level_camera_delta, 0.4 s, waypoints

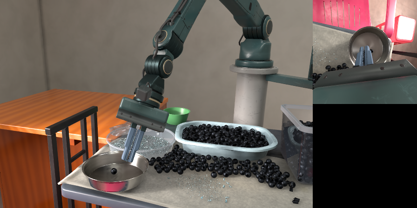R -61 265 557, -31 87 -38, -94 -35 -4, 3. Camera 334, 0 25 97, 100 -1 0

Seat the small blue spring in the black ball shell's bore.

R500500502521476519502
